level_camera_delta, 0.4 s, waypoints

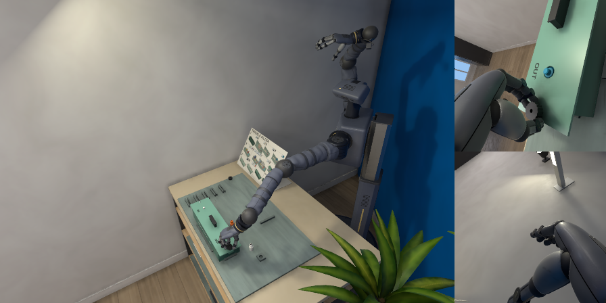R 491 393 1514, -62 73 29, -78 -60 -16, 96, tips 15 -12 123, 21 106 124, 4 106 125, -13 107 122, -28 104 102. L -98 1110 886, -6 97 -22, 97 0 -26, 23, tips 16 -26 125, 23 -64 125, 6 -63 126, -10 -41 57, -22 -40 52. Base. Camera 1219, -5 53 84, 100 10 0

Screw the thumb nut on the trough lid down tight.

R499500500 L502502499496515500509t499504500i500496500m500495500r500501501l500500501 B500500500
